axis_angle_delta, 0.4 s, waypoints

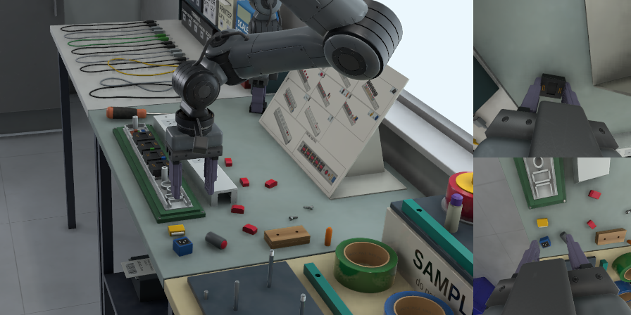R 99 -140 107, 0 0 -100, 100 0 0, 55. L 458 418 18, -1 0 -100, -49 -87 0, 43. Base. Camera -280 -1317 786, 33 83 -44, 94 -34 5

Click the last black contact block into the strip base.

right position: 5.0 -0.7 -1.3; rotation: -0.01 0.00 1.00 14.9; gripper: 3.4
left position: -3.1 -1.0 3.8; rotation: 0.00 0.00 -1.00 3.5; gripper: 3.3
base: 0.0 0.0 0.0
